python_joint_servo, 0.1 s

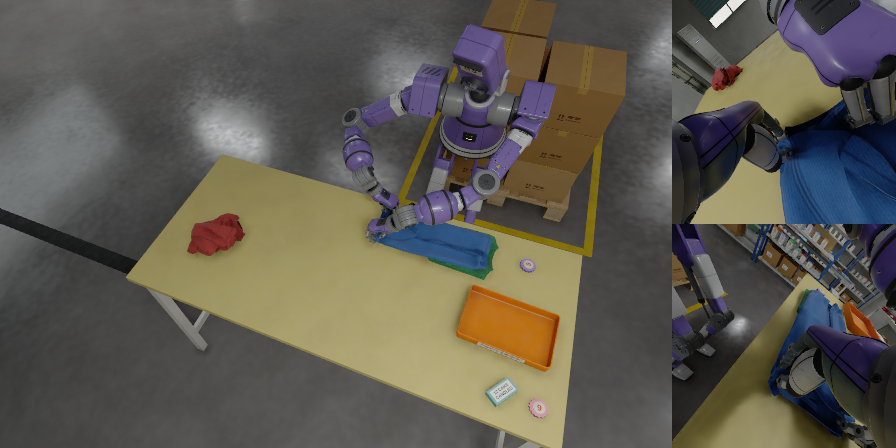R joints 39 60 -27 110 92 -72 -65, 374 -228 16, 0 0 -100, 0 100 0, 0, tips 16 42 121, 21 57 124, 4 58 124, -13 56 122. L joints 92 -13 -81 43 89 -53 -44, 507 -227 16, 0 0 -100, 0 100 0, 0, tips 17 -45 120, 21 -60 125, 4 -58 124, -12 -58 122. Torso joints 422. Base. Camera 1453 47 1432, -54 -26 -80, -37 93 -5
right.servo_j([0.688, 1.052, -0.463, 1.923, 1.603, -1.255, -1.136])
right.gripper.move(0.000)
right.move_thumb(0.016, 0.042, 0.121)
right.move_index(0.021, 0.057, 0.124)
right.move_middle(0.004, 0.058, 0.124)
right.move_ring(-0.013, 0.056, 0.122)
left.servo_j([1.610, -0.219, -1.418, 0.751, 1.545, -0.920, -0.775])
left.gripper.move(0.000)
left.move_thumb(0.017, -0.045, 0.120)
left.move_index(0.021, -0.060, 0.125)
left.move_middle(0.004, -0.058, 0.124)
left.move_ring(-0.012, -0.058, 0.122)
torso.move(0.422)
base.move(0.000, 0.000, 0.000)

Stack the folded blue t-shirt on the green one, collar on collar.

right.servo_j([0.688, 1.049, -0.467, 1.923, 1.597, -1.254, -1.133])
right.move_thumb(0.019, 0.062, 0.111)
right.move_index(0.020, 0.044, 0.119)
right.move_middle(0.005, 0.052, 0.121)
left.servo_j([1.609, -0.217, -1.417, 0.750, 1.545, -0.921, -0.778])
left.move_thumb(0.018, -0.063, 0.111)
left.move_index(0.020, -0.044, 0.119)
left.move_middle(0.005, -0.051, 0.122)
left.move_ring(-0.012, -0.056, 0.122)
